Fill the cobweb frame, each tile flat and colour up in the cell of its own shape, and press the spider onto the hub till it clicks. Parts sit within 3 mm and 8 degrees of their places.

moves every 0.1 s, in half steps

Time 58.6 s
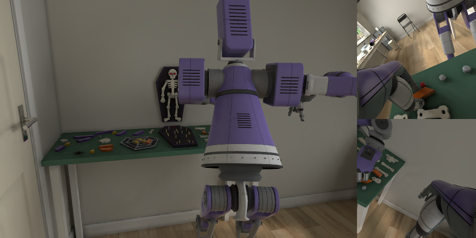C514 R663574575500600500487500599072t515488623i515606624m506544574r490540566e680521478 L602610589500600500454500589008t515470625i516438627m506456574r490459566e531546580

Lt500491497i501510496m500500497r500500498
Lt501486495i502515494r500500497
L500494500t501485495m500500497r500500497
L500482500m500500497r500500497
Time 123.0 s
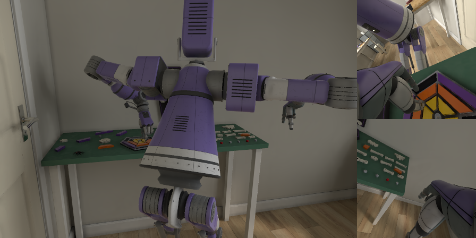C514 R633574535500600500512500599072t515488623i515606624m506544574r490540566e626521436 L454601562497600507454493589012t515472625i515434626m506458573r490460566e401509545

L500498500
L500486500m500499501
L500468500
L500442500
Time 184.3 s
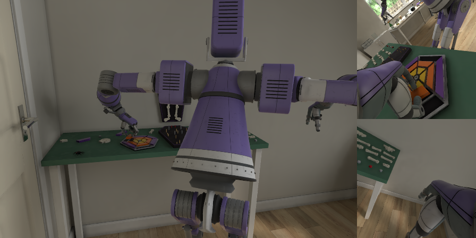C514 R661574529500600500512500599072t515488623i515606624m506544574r490540566e654521431 L431606577500600500402500521010t517471607i518437609m507455563r489457555e421524523

L496516498497496497500
L498520499
L500518500498500499500t499494497i501508496
L500512500498500499500t500498499i501503499
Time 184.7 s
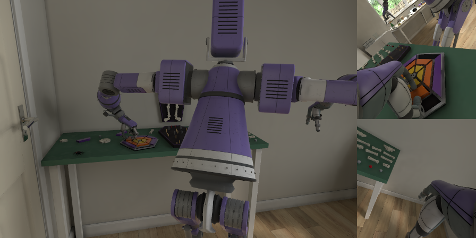C514 R661574529500600500512500599072t515488623i515606624m506544574r490540566e654521431 L431610577502600498402502520010t517471607i518437609m507455563r489457555e422525526

L500504500t500501500i500499500
Lt500502500
Lt500503500i499497500
Li499496500m500501503r500501503
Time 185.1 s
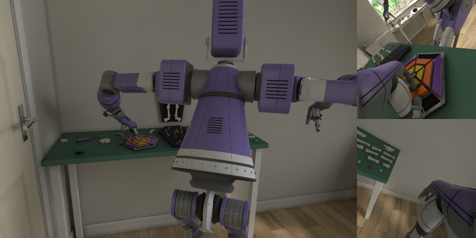C514 R661574529500600500512500599072t515488623i515606624m506544574r490540566e654521431 L431610577502600498402503520013t517473607i517435609m507455563r489457555e422525526

Lt500500499m500501506r500501505
Li500499499m500500506r501501505
Lm500500506r501501505
L500502500499500497500m500500505r500501505
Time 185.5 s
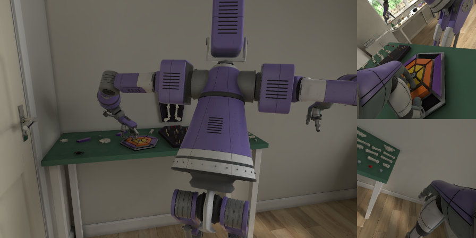C514 R661574529500600500512500599072t515488623i515606624m506544574r490540566e654521431 L431610577502600498402503520013t517473606i517433608m507456571r490459562e422525526

L503504499500500496500r500501504
L508504497500500496500m500500502r500501503
L512500497
L512500497
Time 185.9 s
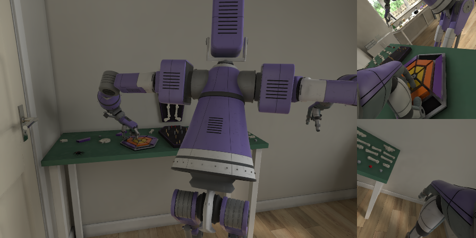C514 R661574529500600500512500599072t515488623i515606624m506544574r490540566e654521431 L432610576505600498402505520013t517473606i517433608m507456574r490460566e422525527

L510498498
L506492501
L504482506
L503464517
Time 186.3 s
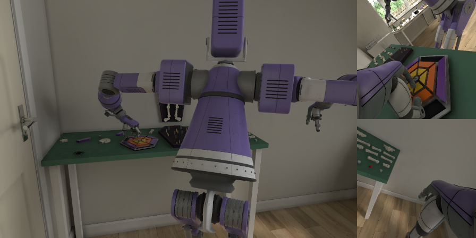C514 R661574529500600500512500599072t515488623i515606624m506544574r490540566e654521431 L434608577505600498402505520013t517473606i517433608m507456574r490460566e422525526

L505452524
L503464517
hold
hold
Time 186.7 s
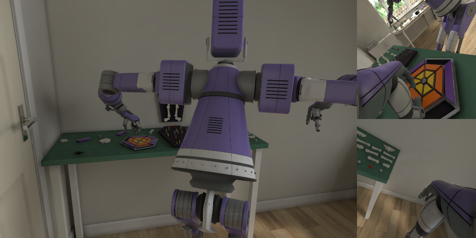C514 R661574529500600500512500599072t515488623i515606624m506544574r490540566e654521431 L434602580505600498402505520013t517473606i517433608m507456574r490460566e422524525

hold
Lt501501501i500499502
Lt501506509i498491510
Lt501520517i497477516
Lt500531515i498470512
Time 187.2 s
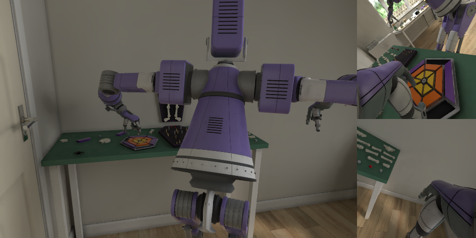C514 R661574529500600500512500599072t515488623i515606624m506544574r490540566e654521431 L434602580505600498402505520036t518487620i514415623m507456574r490460566e422524525

Lt498530507i500476505
Li501485499
Lt498508499i501494499
Lt499503499
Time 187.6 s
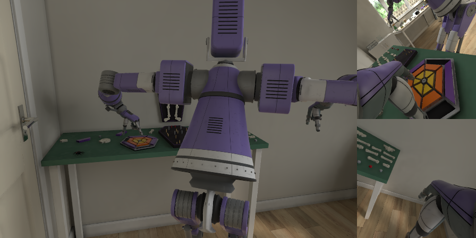C514 R661574529500600500512500599072t515488623i515606624m506544574r490540566e654521431 L434602580505600498402505520070t516511623i515396624m506456574r490460566e422524525

hold
L497496501500496500500t500494501i500507501
L489488500500490500500t500488501i500511501
L471486500500472500500t500486501i500511501
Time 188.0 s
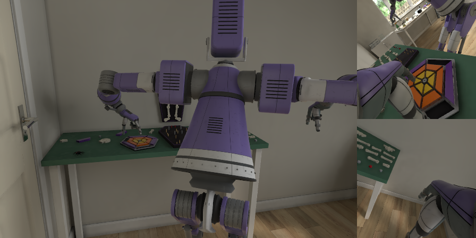C514 R661574529500600500512500599072t515488623i515606624m506544574r490540566e654521431 L433600580505600499401505514057t516503624i515404625m507456574r490460566e422524524

L448490498499448502500t499488500i499512500
L427494496499428502500t500488500i500513500e485498445
L418498496501418503500t500487500i500512500e486502439
L414500496501414503500t500488500i500512500
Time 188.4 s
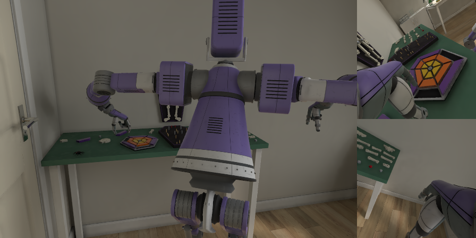C514 R661574529500600500512500599072t515488623i515606624m506544574r490540566e654521431 L419599579504600500405504469037t515489625i515418625m506456574r490460566e419524514

L414500496499414502500t500490500i500512500
L411500497499412502500t500491500i500507500
L409500496501410503500t500493500i500505500e499498445
L412500495501412503500t500497500i500503500e498498455
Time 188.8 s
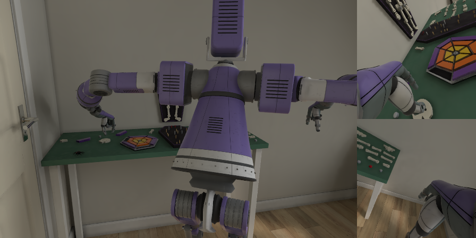C514 R661574529500600500512500599072t515488623i515606624m506544574r490540566e654521431 L398599578502600502450503413019t515476625i515429625m507456574r490460566e419522503

L411500497499410502500e500492467
L412500500499412502500t500495499i500507499m500500499r500500499e502474486
L415500499499414502500t500497499i500502499m499500500r500500499e500466504
L413502498497412501500t500499500i500499500m500500501r500500501
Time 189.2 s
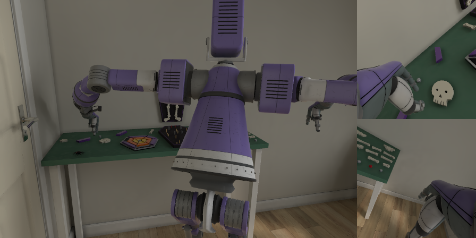C514 R661574529500600500512500599072t515488623i515606624m506544574r490540566e654521431 L379599577501600501513501401013t515473624i515434625m506456574r490460565e419518500

L413502498497412501500t500502501m500500501r500500501
L419508499497418501500
L434512501498432504500t500501500
L451516502499448502500e506496560
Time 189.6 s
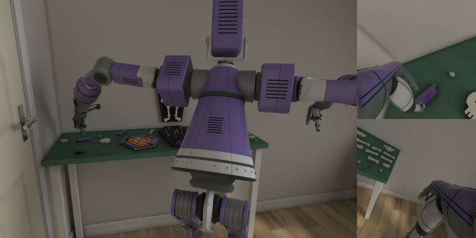C514 R661574529500600500512500599072t515488623i515606624m506544574r490540566e654521431 L363600577500600500564500423016t515475625i515432625m506456574r490460566e420511512

L473516501499472502500e503508532
L489510500499488502500
L498506499
hold
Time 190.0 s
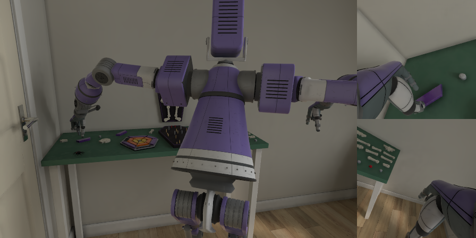C514 R661574529500600500512500599072t515488623i515606624m506544574r490540566e654521431 L361602577500600500571500429016t515475624i515432625m506456574r490460566e420512516

hold
hold
L508508506
L514516513
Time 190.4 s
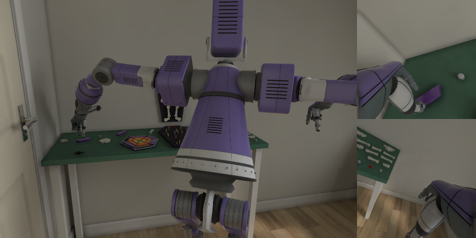C514 R661574529500600500512500599072t515488623i515606624m506544574r490540566e654521431 L362603578500600500571500429016t515475624i515432625m506456574r490460566e421511517

L514524513
L511528509
L505528504
L499522502t500497500i500502500
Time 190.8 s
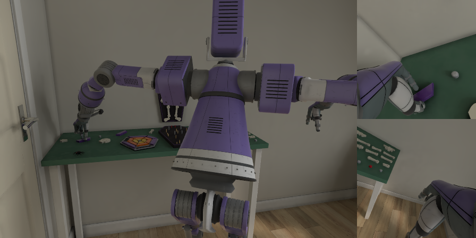C514 R661574529500600500512500599072t515488623i515606624m506544574r490540566e654521431 L363608579500600500571500429016t515475624i515432625m506456574r490460566e421514520

L500514500t500495500i500504500
Lt500495500
L500502500t500495500i500504500
Lt500501500i499500500
Lt500495499i500505499m500500499r500500499
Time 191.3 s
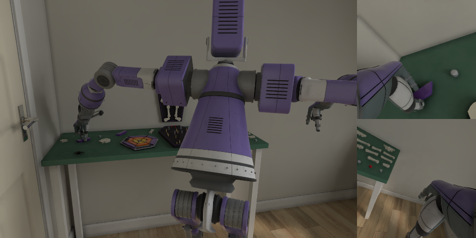C514 R661574529500600500512500599072t515488623i515606624m506544574r490540566e654521431 L363610579500600500571500429010t515471625i515435626m506456574r490460566e421516521

L500500500t501490497i502510497m500500497r500500497
L500492500t501486496i502514496
L500482500500502500500m500500497r500500497
L500470500t501486496m500500497r500500497
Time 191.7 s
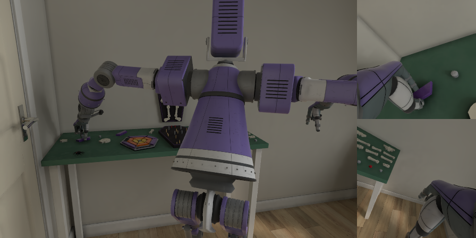C514 R661574529500600500512500599072t515488623i515606624m506544574r490540566e654521431 L363609579500600500571500429008t515470624i515436625m506456572r490460563e421514520

L500464500i502513496m500500497r500500497
L500474500m500500497r500500497
Lm500500497r500499497
hold
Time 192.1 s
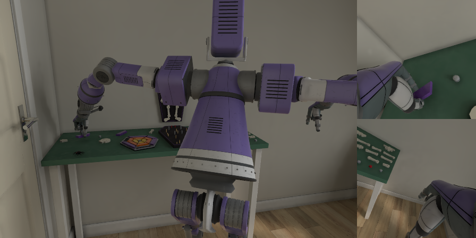C514 R661574529500600500512500599072t515488623i515606624m506544574r490540566e654521431 L363603579500600500570500428008t515469624i515436625m507456567r490459559e421511518

Lm500500497r500499498
hold
hold
Lm500499498r500499499e496508489
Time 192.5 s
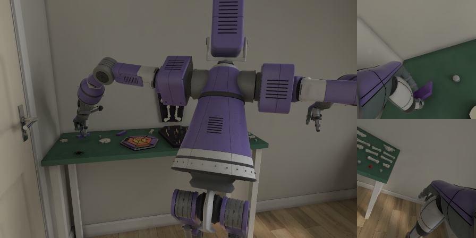C514 R661574529500600500512500599072t515488623i515606624m506544574r490540566e654521431 L363603579500600500570500428008t515469624i515436625m507456564r490458557e421511518

hold
Le496510485
L503498497498498499500
L514486498501494498500e501482487
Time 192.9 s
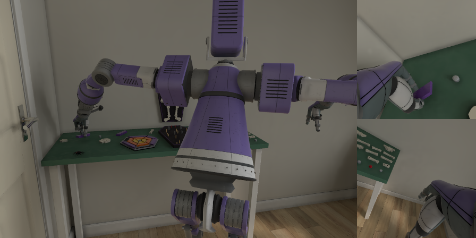C514 R661574529500600500512500599072t515488623i515606624m506544574r490540566e654521431 L364603579500600500570500429009t515469624i515436625m507455563r490458556e420512516

L525480498500492500500e504466495
L538482499500488500500e511450514
L548492500500486500500
L553498500501486498500
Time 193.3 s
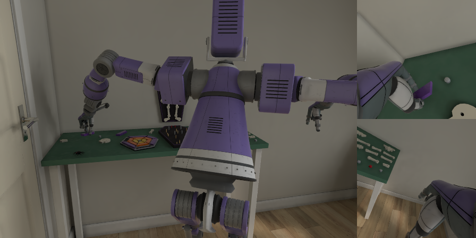C514 R661574529500600500512500599072t515488623i515606624m506544574r490540566e654521431 L373600579500600500576500436009t515469624i515436625m507455563r490458556e422503517

L553496500501484498500
L569496498500478500500
L607498496500468500500
L635500497500460500500
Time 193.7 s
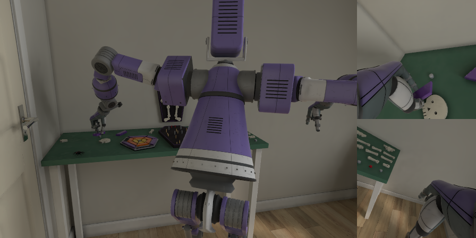C514 R661574529500600500512500599072t515488623i515606624m506544574r490540566e654521431 L391599579500600500587500451009t515469624i515436625m507455563r490458556e422500512

L644502497500456500500
L640508497500456500500
L622514496500462500500
L594518496499472497500
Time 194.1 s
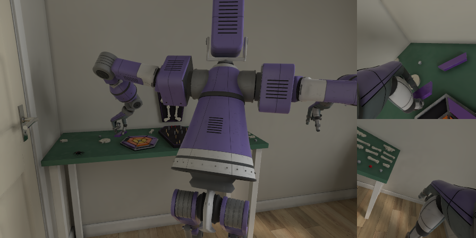C514 R661574529500600500512500599072t515488623i515606624m506544574r490540566e654521431 L416601578499600501597501476009t515469624i515436625m507455563r490458556e421506516

L554518498499484497500
L522512499
L507506499498498499500
hold
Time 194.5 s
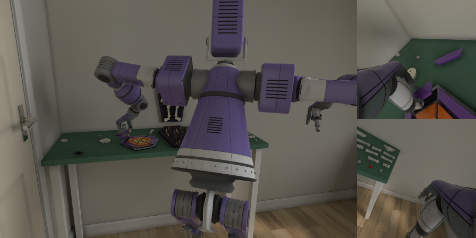C514 R661574529500600500512500599072t515488623i515606624m506544574r490540566e654521431 L423603578500600501599500484009t515469624i515436625m507455563r490458556e421510520

hold
L500510500
L501520498498502499500
L501524498
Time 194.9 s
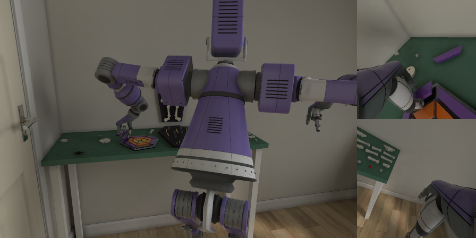C514 R661574529500600500512500599072t515488623i515606624m506544574r490540566e654521431 L423606578500600500598500483009t515469624i515436625m507455563r490458556e421511521

L500520500t501490497i502510497
L498510499t500497499i500503499
L498502499t500501500i500499500
L498494499499500493500t500502500
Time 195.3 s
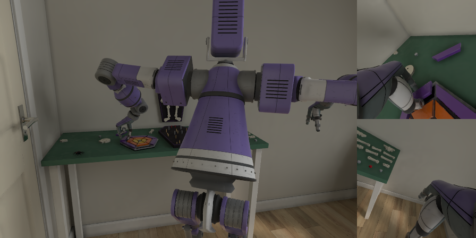C514 R661574529500600500512500599072t515488623i515606624m506544574r490540566e654521431 L423607578501600500598499483010t515470624i515434625m507455563r490458556e421512521

L500488500498500486500t500503500i500499500
L506490501499500488500t500502500
L516496498
L519500497t500501500m500501505r500501504
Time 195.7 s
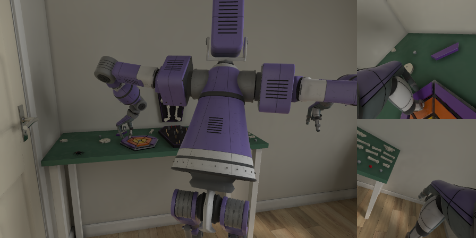C514 R661574529500600500512500599072t515488623i515606624m506544574r490540566e654521431 L425606578507600499598493483013t515472624i515433625m507455563r490458557e421510520

L514498498m500501506r500501505
L506492496m500500503r500502506
L501484494m500500502r500501504
L497478483t500501500m500500502r500501504
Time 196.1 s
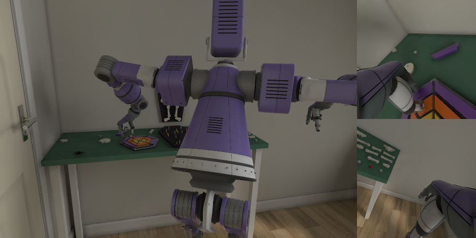C514 R661574529500600500512500599072t515488623i515606624m506544574r490540566e654521431 L427604576507600499598493483013t515473624i515433625m507456568r490460563e421509519

L495476476
L497484481m499500502
Lm499500502r500500501
Li500499500m500500502
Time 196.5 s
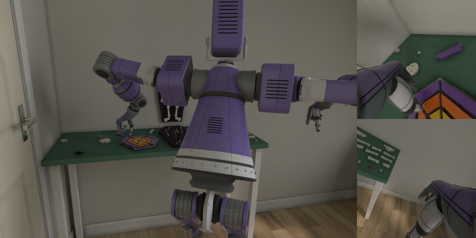C514 R661574529500600500512500599072t515488623i515606624m506544574r490540566e654521431 L426601573507600499598493483014t515474624i515433625m506457571r490460566e422505516

Lm500500502
L499500502t500501500i500499500m500500502
L495496511m500500502
L489492524499504502500m500500502
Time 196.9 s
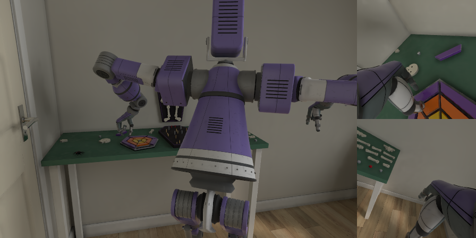C514 R661574529500600500512500599072t515488623i515606624m506544574r490540566e654521431 L425600575507600499598493483015t515474624i515431625m506457573r490460566e422505516

L475492555500510504500
L461496586502516505500
L451500609502520505500
L447504617502522505500
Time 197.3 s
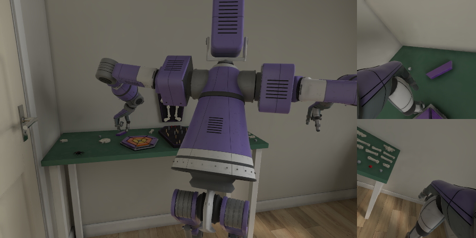C514 R661574529500600500512500599072t515488623i515606624m506544574r490540566e654521431 L417600594504600498596496471015t515474624i515431625m506457574r490460566e422512522

L451508609504520506500
L460512587504516506500
L474512556502512505500
L487508529
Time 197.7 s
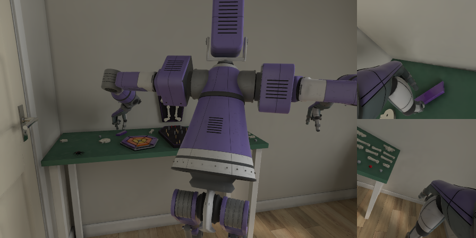C514 R661574529500600500512500599072t515488623i515606624m506544574r490540566e654521431 L409602609500600499592499461015t515474624i515431625m506457574r490460566e423523530

L495504511
hold
L500500500502500501500
hold
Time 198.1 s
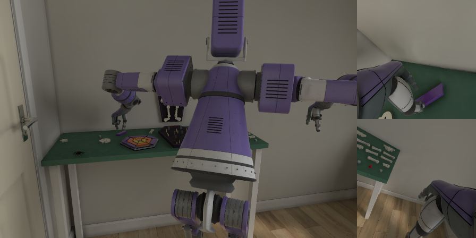C514 R661574529500600500512500599072t515488623i515606624m506544574r490540566e654521431 L409602610500600500592500461015t515474624i515431625m506457574r490460566e424524531

hold
L503508508
L508516517
L510524518
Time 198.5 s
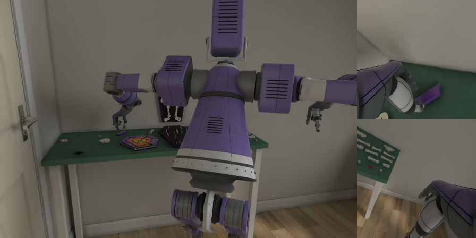C514 R661574529500600500512500599072t515488623i515606624m506544574r490540566e654521431 L410605612500600500592500461015t515474624i515431625m506457574r490460566e424526533

L506528511502502501500
L504528506
L500522500t501499501i500503500
L500514500t500496500i500505500
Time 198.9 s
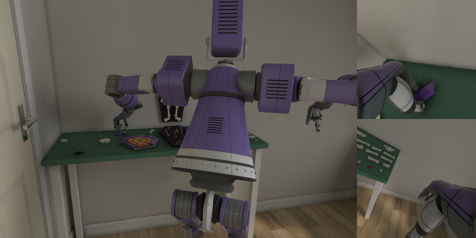C514 R661574529500600500512500599072t515488623i515606624m506544574r490540566e654521431 L410610613500600500592501460014t515474624i515433625m506457574r490460566e425529534

L500506500i500505500
Lt500495500i500505500
Lt500501500i500506500
Lt501496499i501505498
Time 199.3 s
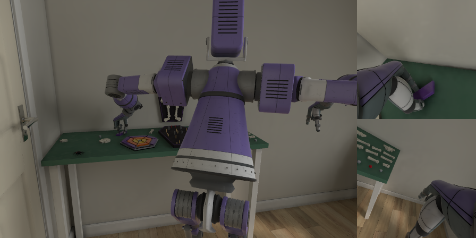C514 R661574529500600500512500599072t515488623i515606624m506544574r490540566e654521431 L410610613500600501592501460011t515473625i515437626m506457574r490460566e426530535

Lt501490497i502510496m500500497r500500497
L500492500t501484495i502512495
L500482500t501485496m500500497r500500497
L500468500m500500497r500500497
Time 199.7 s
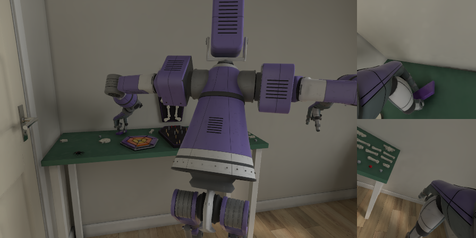C514 R661574529500600500512500599072t515488623i515606624m506544574r490540566e654521431 L410608613500600501592501460009t515471624i515438625m506457571r490460563e425529534

L500464500m500500497
L500474500m500500497r500500497
hold
Lm500500497r500499497
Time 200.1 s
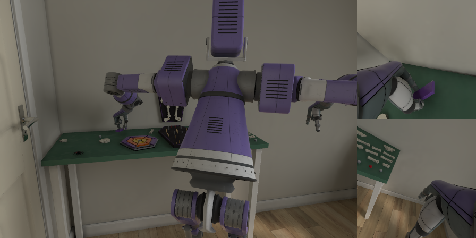C514 R661574529500600500512500599072t515488623i515606624m506544574r490540566e654521431 L411603613500600501592501460009t515471624i515438625m507456567r490460559e425526533

hold
L500498500m500500497r500499498
L502488496500506500500
L507478490500518500500
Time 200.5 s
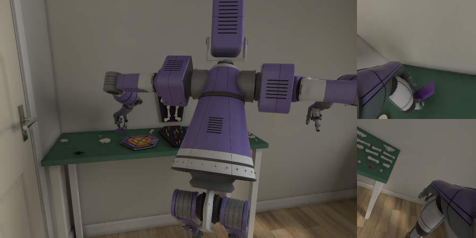C514 R661574529500600500512500599072t515488623i515606624m506544574r490540566e654521431 L411602613500600501590501457009t515470624i515438625m507456564r490459557e424526532

L515478476500540500500m500499499r500499499
L524486462498562499500
L530494454498576499500e488432444
L533498451499584497500
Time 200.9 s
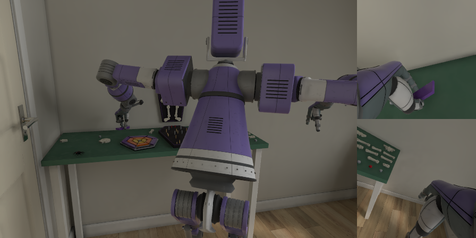C514 R661574529500600500512500599072t515488623i515606624m506544574r490540566e654521431 L415599606499600500567500426009t515470624i515438625m507455563r490458556e422513523

L536500450501588498500
L534500449501586498500
L527500460499568497500
L519500471498548499500
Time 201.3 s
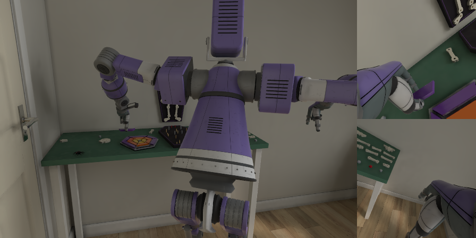C514 R661574529500600500512500599072t515488623i515606624m506544574r490540566e654521431 L422599596500600500511500401009t515470624i515438625m507455563r490458556e423501518

L514500478500542500500
L515500481501538498500
L520500476500546500500e532462550
L528500462500566500500
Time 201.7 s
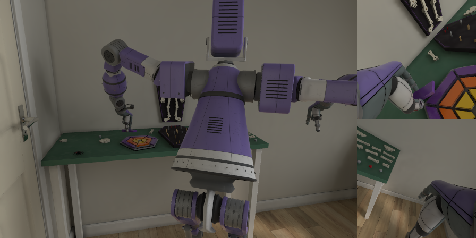C514 R661574529500600500512500599072t515488623i515606624m506544574r490540566e654521431 L426599591499600500477500403009t515470624i515438625m507455563r490458556e429491527

L534500449498582499500
L535502448498586499500
L534502449498588499500
L534500449499588497500
